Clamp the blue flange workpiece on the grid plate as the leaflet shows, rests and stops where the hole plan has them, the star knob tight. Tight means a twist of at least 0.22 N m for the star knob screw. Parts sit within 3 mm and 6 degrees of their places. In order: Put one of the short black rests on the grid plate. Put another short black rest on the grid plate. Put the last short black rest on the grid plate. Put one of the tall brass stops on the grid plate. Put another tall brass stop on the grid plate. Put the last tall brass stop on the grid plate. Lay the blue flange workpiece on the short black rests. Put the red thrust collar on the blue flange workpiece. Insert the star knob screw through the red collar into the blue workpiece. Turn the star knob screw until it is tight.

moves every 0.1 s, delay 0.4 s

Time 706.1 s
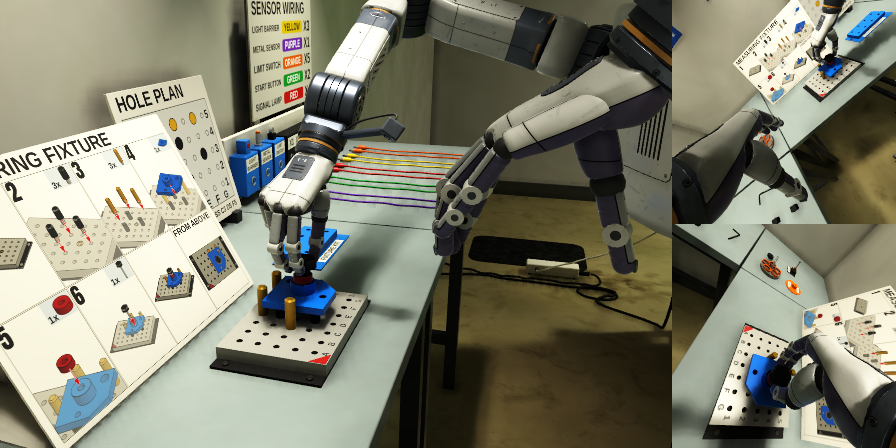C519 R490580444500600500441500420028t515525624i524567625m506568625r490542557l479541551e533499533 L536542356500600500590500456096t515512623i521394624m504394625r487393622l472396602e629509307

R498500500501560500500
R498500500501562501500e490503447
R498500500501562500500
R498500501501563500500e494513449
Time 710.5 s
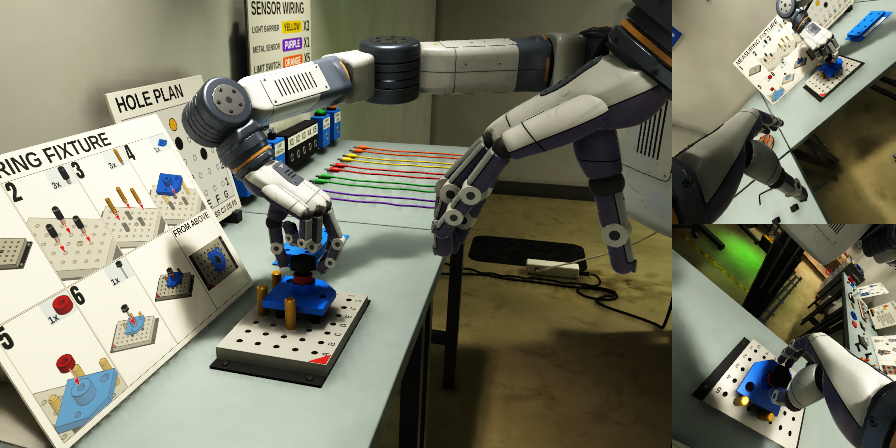C519 R490581444500600498599500486040t515519625i524574625m506575626r490540566l478539559e523524498 L536542356500600500590500456096t515512623i521394624m504394625r487393622l472396602e629508307

hold
hold
Rt500506500i500495500m500494500
hold
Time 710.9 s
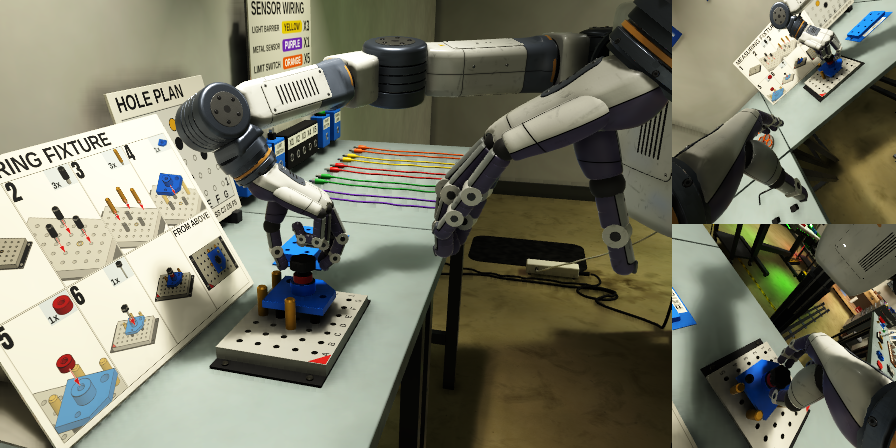C519 R490581444501600500599499512040t515519625i524574625m506575626r490540566l478539560e524524491 L536542356500600500590500456096t515512623i521394624m504394625r487393622l472396602e629508307

R500499500t500506500i500495500m500494500
Rt500500499i500495500m500494500
Ri500495500m500499499
R500500500500502500500t501514497i499495499m500494498r500500499l501500499
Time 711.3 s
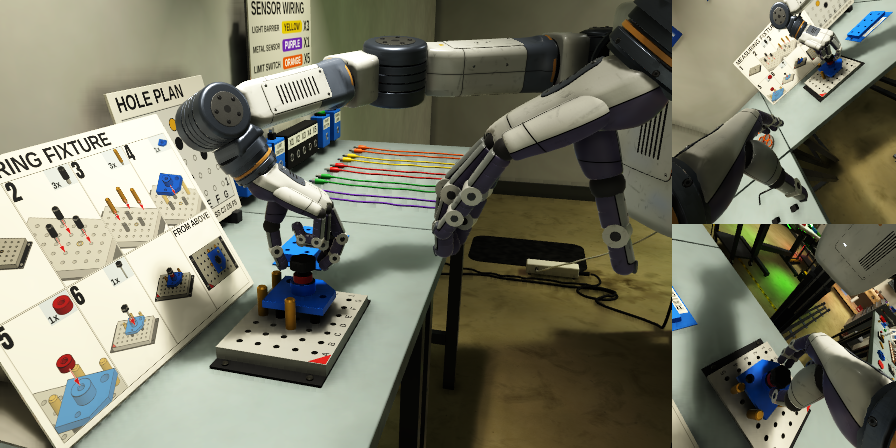C519 R490581444500600500599500512038t515520625i524573625m506573626r490540566l478539559e524524491 L536542356500600500590500456096t515512623i521394624m504394625r487393622l472396602e629508307

R499500500500507500500t503531491i498489496m500487494r500500497l501501498
R500500500500515500500t504539486i498484494m499483493l501500497
R501500500500526500500i498483494m499482492r500500497l501500497e497499524
R501500500500541500500i497482494m499481492r500500497l501500498
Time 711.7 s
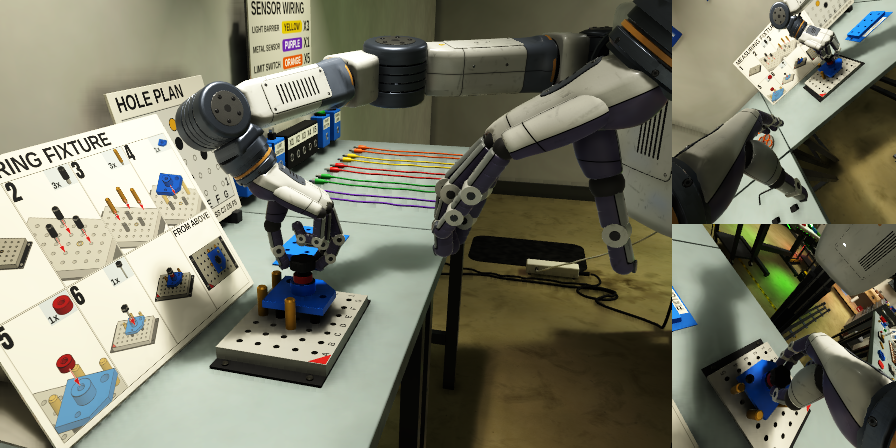C519 R490580444500600500599500512031t515521624i524568626m506568626r490540566l478539560e524524491 L536542356500600500590500456096t515512623i521394624m504394625r487393622l472396602e629508307

R501500499500552500500t505540482i497481493m500479491r500500497l500500498e500500555
R501500499499556500500i497480493r500500497l500500498
R500500499499556500500r500500497l500500498e508495562
R500500499499556500500t505540482l500501498
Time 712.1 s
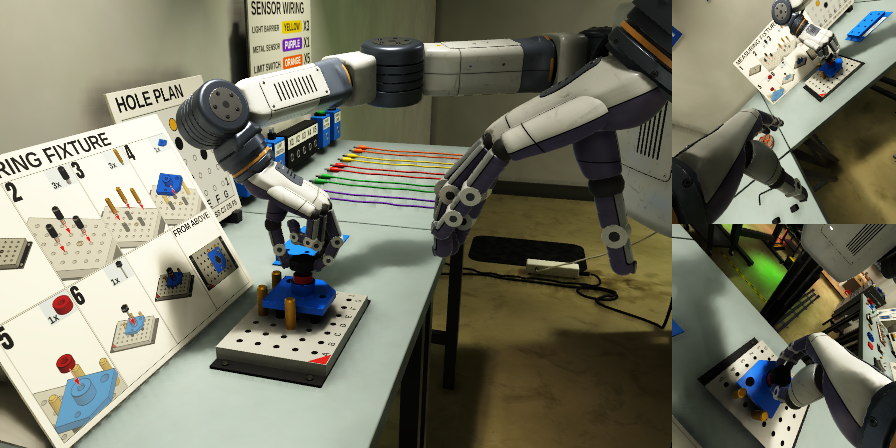C519 R490580444500600501600500491027t515525624i524567625m506568625r490540563l479539557e523524496 L536542356500600500590500456096t515512623i521394624m504394625r487393622l472396602e629508307

R500500498499555500500
R500500498499552500500r500501498l500501498e513479538
R500500498499548500500e512464525
R499500498499541500500
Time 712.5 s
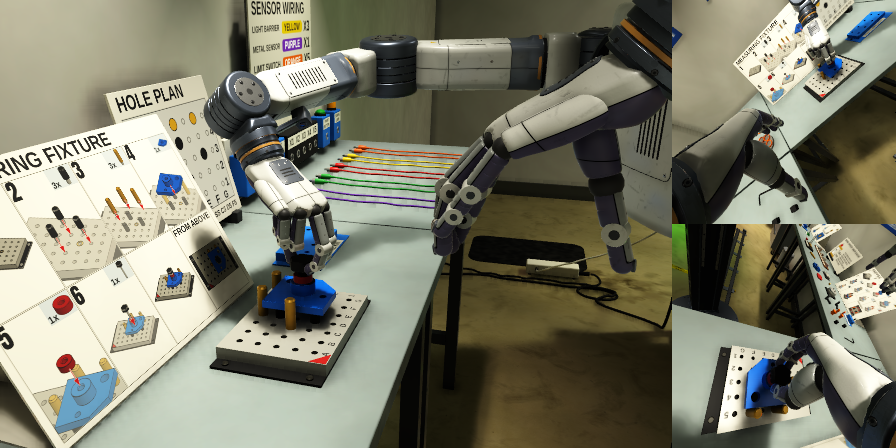C519 R490580444500600501565501424026t515526624i525567625m507568625r490540559l479539554e525523519 L536542356500600500590500456096t515512623i521394624m504394625r487393622l472396602e629509307

R499500498499534500500r499502499l500501499e507461501
R499500498500530500500
R499500498500528500500
R499500498500528500500e504466481
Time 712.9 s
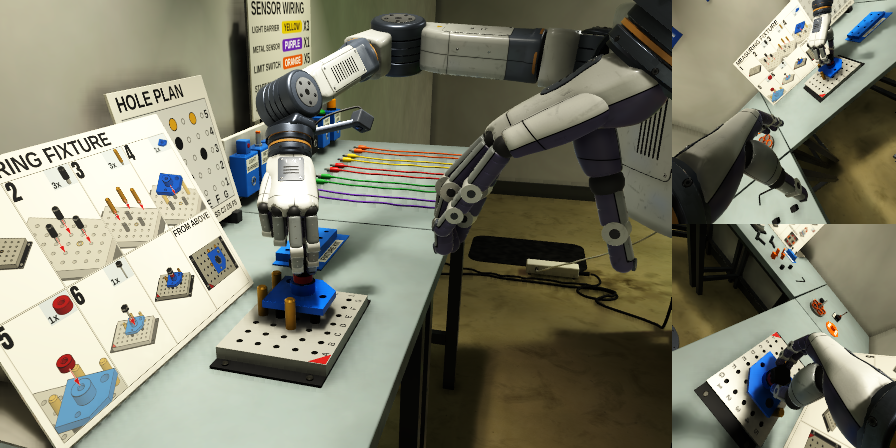C519 R490580444500600501495501400026t515526624i525566625m507568625r491541557l478541552e530514535 L536542356500600500590500456096t515512623i521394624m504394625r487393622l472396602e629509307

R499501499500527500500e502483489
R499501499500526500500e498503497
R498500499500526500500t507541482r500501500e495516502
R498501498500534500500e490531500
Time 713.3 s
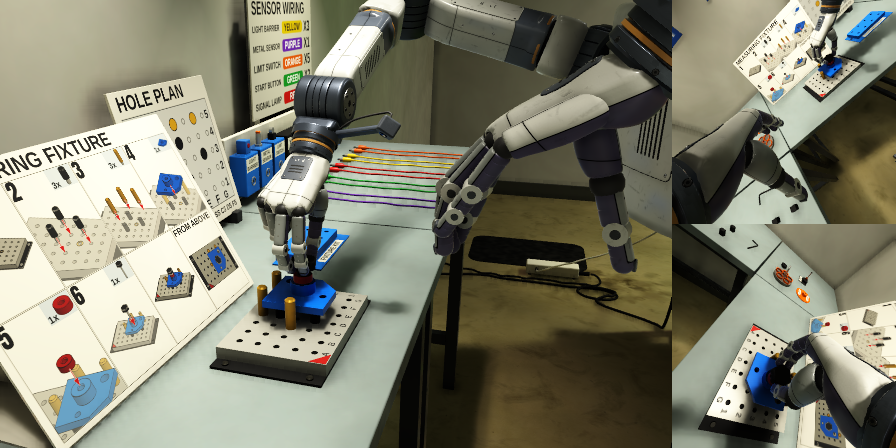C519 R490580444500600500452500412026t515526624i525566625m507568625r490542556l478541551e533497532 L536542356500600500590500456096t515512623i521394624m504394625r487393622l472396602e629509307

R498501499501547500500e487530488
R497500499501555501500
R497500499501557501500e488505457
R497500499501558501500
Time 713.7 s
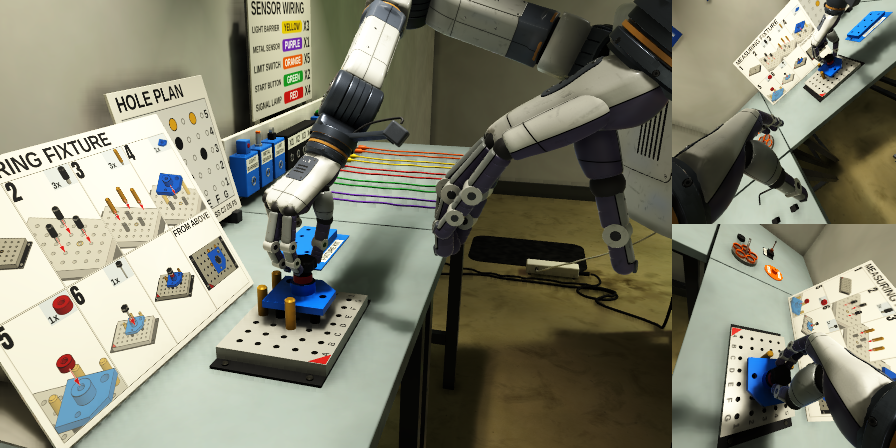C519 R490580444501600500423500436026t514526624i525566625m507568625r490542556l478542551e532496531 L536542356500600500590500456096t515512623i521394624m504394625r487393622l472396602e629509307

R497500500501559500500e491507449
R497500501501552500500
R498500501501543500500t509541481e497507464
R499500502501535500500e500502472
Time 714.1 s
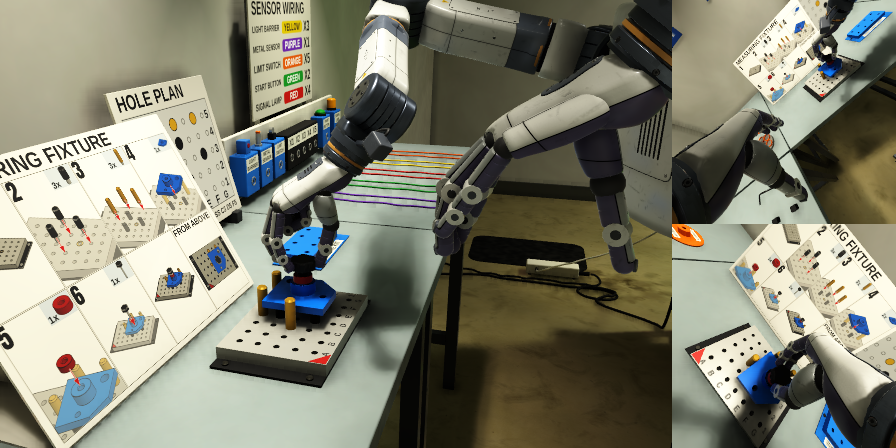C519 R490580444500600499400500502026t514526624i525566625m507568625r490543556l478542551e527503521 L536542356500600500590500456096t515512623i521394624m504394625r487393622l472396602e629509307

R500500502501530499500
R500500502501524499500
R501500502501519499500
R501500502501514500500t510541481m498478490
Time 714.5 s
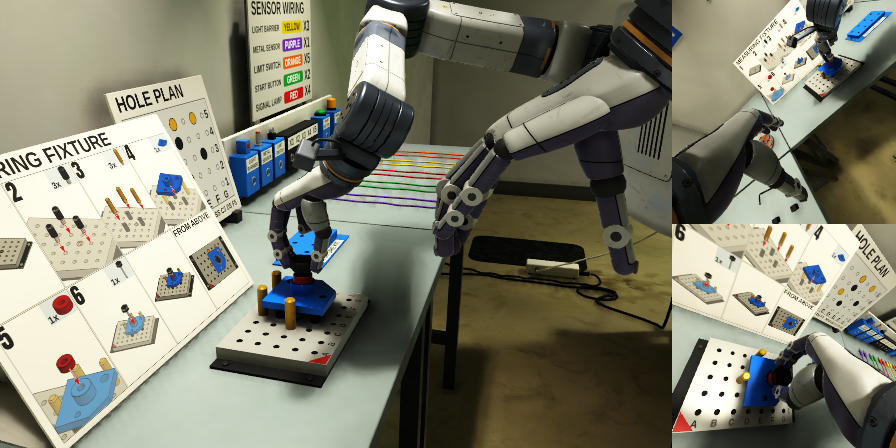C519 R489581443500600499426500568026t513526624i525564625m507569626r490543556l478542551e524506504 L536542356500600500590500456096t515512623i521394624m504394625r487393622l472396602e629508307

R501500502501511500500
R501500503500508499500
R501500502500505499500t512541481m498477490
hold
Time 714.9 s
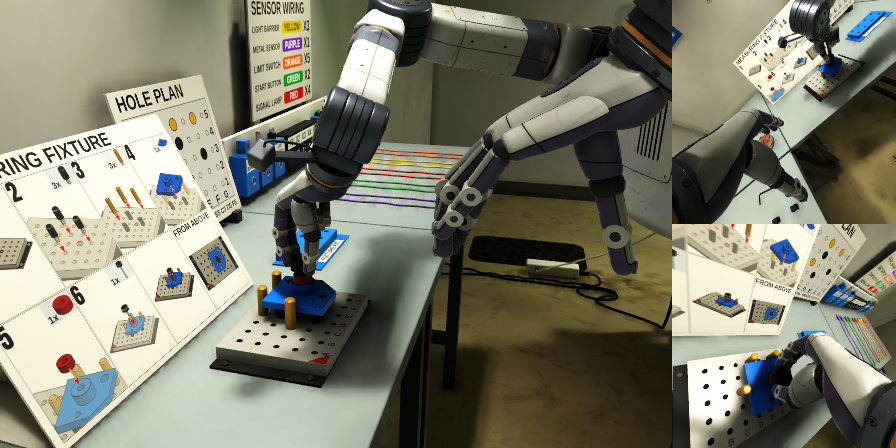C519 R489581443500600499454500589025t513526624i525564625m508569626r490543556l478542551e524508496 L536542356500600500590500456096t515512623i521394624m504394625r487393622l472396602e629509307

R502500502
hold
hold
Rt507530489i497488496m498484494
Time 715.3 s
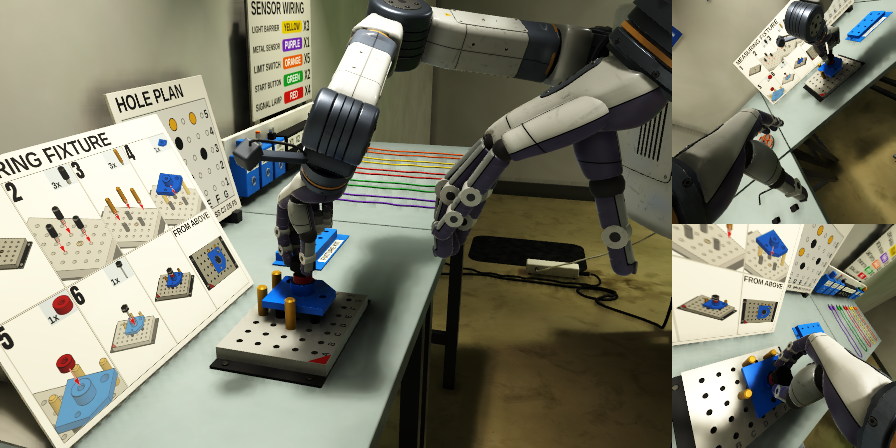C519 R489581443499600499464500593025t513526624i525563625m508569625r490543556l478542551e524510495 L536542356500600500590500456096t515512623i521394624m504394625r487393622l472396602e629509307

Rt502509498i499497499m499495499
Rt500499500i500501500m500501500
Rt500497500i500503500m501503500
Rt500495500i500505500m501505500
Rt500485499i500518500m500516499r500500503l500499501
Rt500485499i499517500m498511499r500500504l501498505
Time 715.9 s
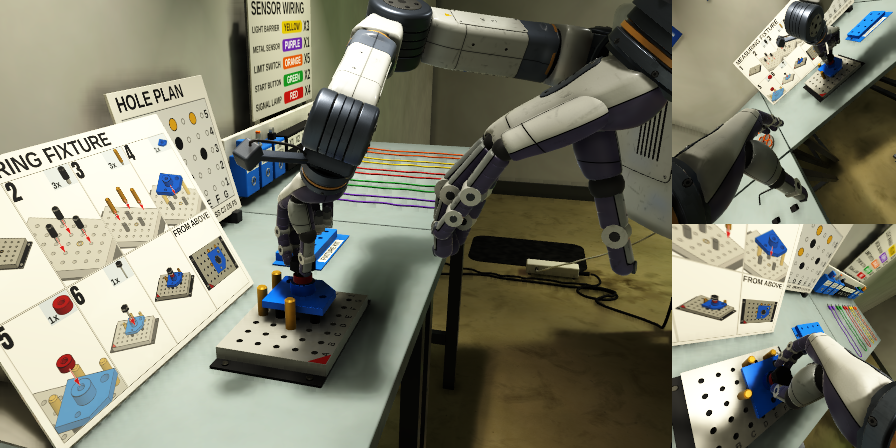C519 R489581443499600500464500593026t515525624i526564625m508569626r490543556l478542551e524510495 L536542356500600500590500456096t515512623i521394624m504394625r487393622l472396602e629509307

Rt500492500i498511501m498506500r500496505l500499504
Rt500499500i498502500r500498506l501499506
Rt500502500r500500503
R500499500t500502500r500501503l501499504
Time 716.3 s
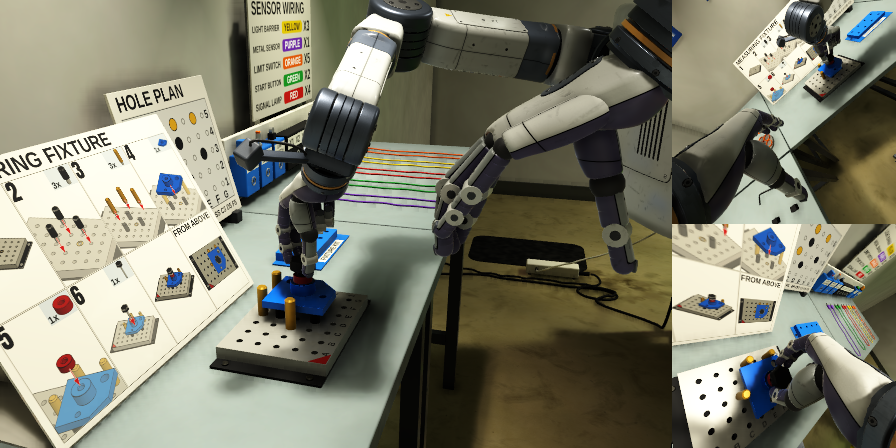C519 R489581444500600500465500593041t515518624i526572625m509576626r490543557l478541551e524510495 L536542356500600500590500456096t515512623i521394624m504394625r487393622l472396602e629509307

R500498500r500500502l500500502
R500495500
R503487500500498500500r500499501
R509479501500495500500
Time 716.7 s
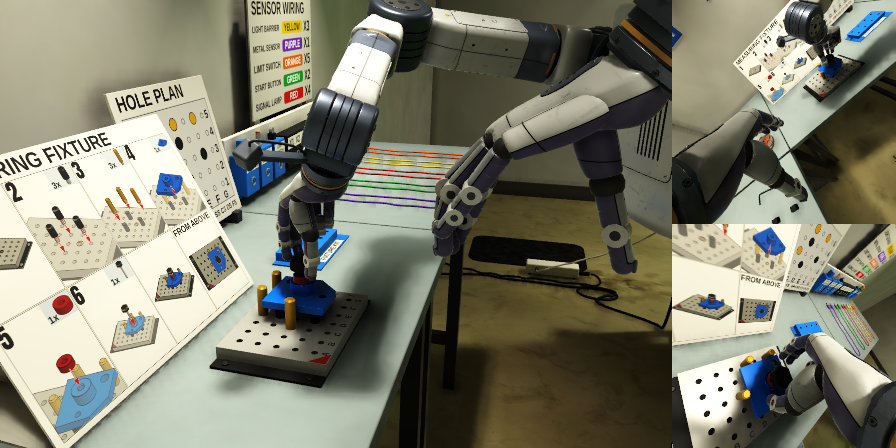C519 R489581444500600500465500594057t515510624i524582625m507582626r490541564l479539558e524510495 L536542356500600500590500456096t515512623i521394624m504394625r487393622l472396602e629509307

R522476502500487500500e503478515
R534477504500479500500e505473522
R543477505500474500500
R545478505500472500500
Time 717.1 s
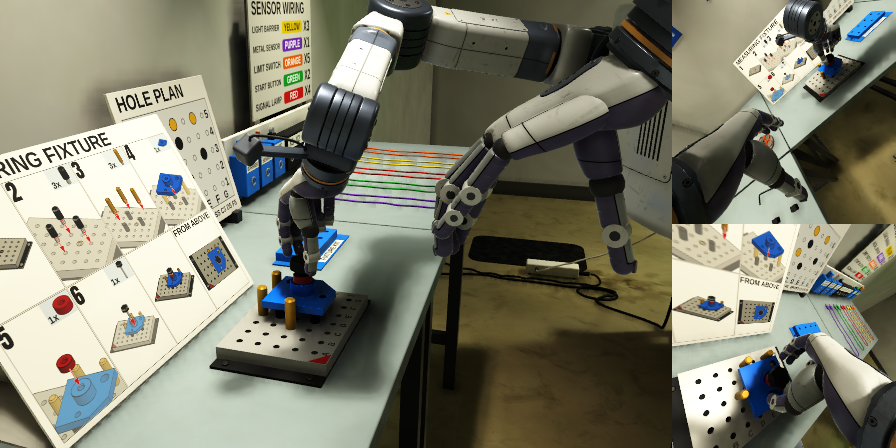C519 R490578444500600500464500593056t515511624i524582625m507582626r490541566l478539559e524509495 L536542356500600500590500456096t515512623i521394624m504394625r487393622l472396602e629509307

R545479504500471499500
R542481503500474499500e511473518
R532485503500480499500e513470511
R521491502501487499500e509480506
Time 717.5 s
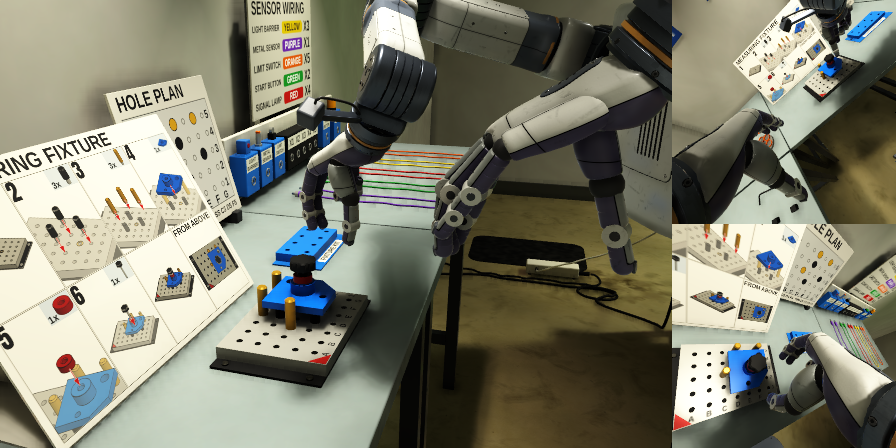C519 R502568445499600500441500580056t515511624i524582625m507582626r490540566l479539560e526499504 L536542356500600500590500456096t515512623i521394624m504394625r487393622l472396602e629509307

R510496501
hold
R499500500500500500500
hold
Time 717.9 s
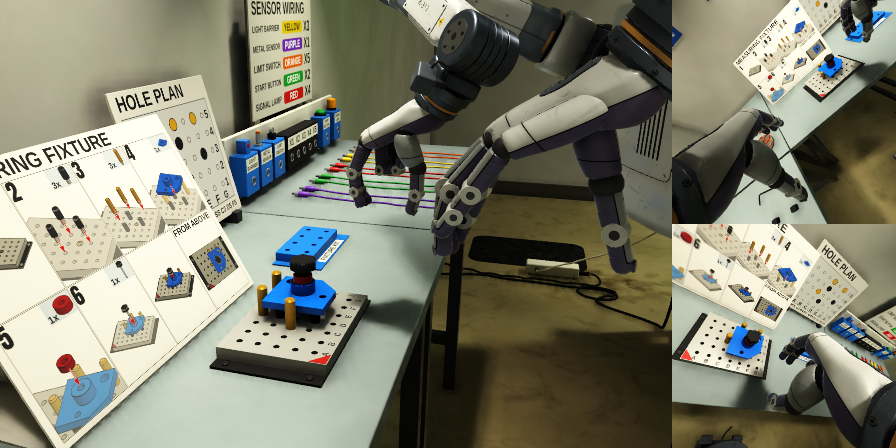C519 R519560446499600499416500554056t515511624i524582625m507582626r490540566l479539560e531488511 L536542356500600500590500456096t515512623i521394624m504394625r487393622l472396602e629509307

hold
hold
hold
hold
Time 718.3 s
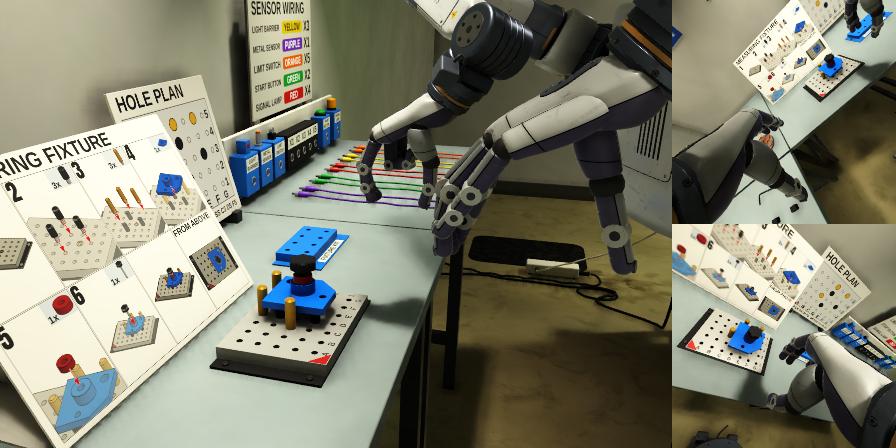C519 R521559447500600500413500549056t515511624i524582625m507582626r490540566l479539560e532486512 L536542356500600500590500456096t515512623i521394624m504394625r487393622l472396602e629509307

hold
hold
hold
hold
